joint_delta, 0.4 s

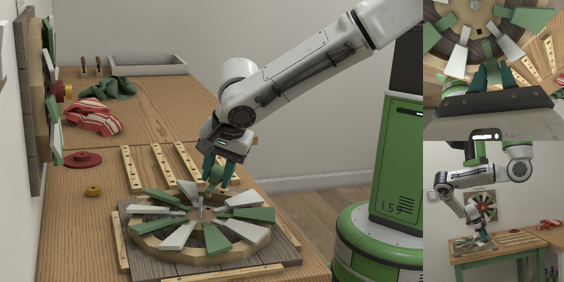R joints -35 90 127 97 -108 -43 111, 718 -144 76, -15 -32 -94, 38 -89 24, 31. Torso joints 486. Base. Camera 1448 436 483, -73 -60 -33, -64 77 2

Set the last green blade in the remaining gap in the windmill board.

R494473493465497470570479
